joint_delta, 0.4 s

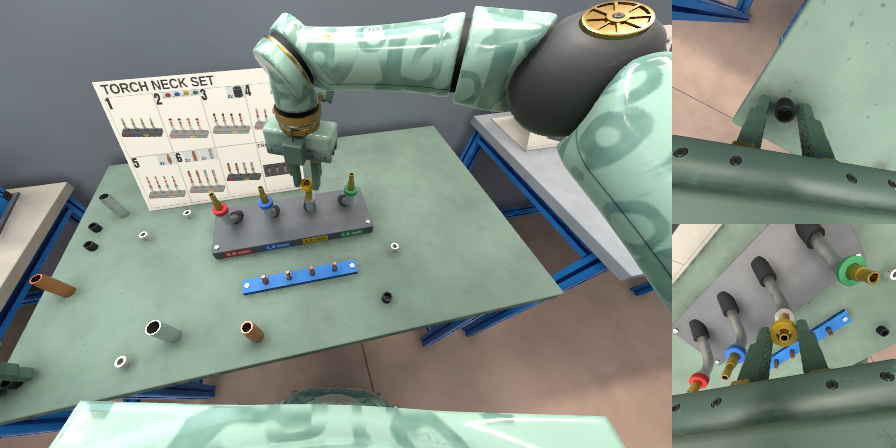R joints 111 -4 -103 69 -104 98 -127, 509 67 174, 0 0 -100, -21 -98 0, 28. L joints 125 136 -123 117 100 -103 56, 174 561 16, 0 -1 -100, 58 -81 1, 33. Torso joints 283. Base. Camera 162 2 508, 59 1 -81, 2 -100 0

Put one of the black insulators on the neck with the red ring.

R468498487501487469518473 L499500500505495500504467 B500500500
